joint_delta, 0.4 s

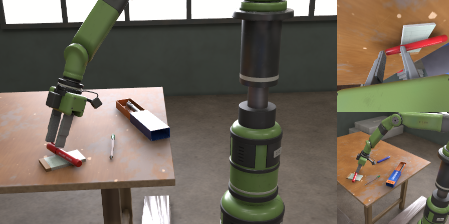R joints -17 89 53 28 21 -60, 565 218 26, 30 28 -91, -67 74 0, 37. Camera 294 1181 457, -2 -94 -34, -100 3 -2

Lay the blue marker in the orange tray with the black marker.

R550453575466498552500
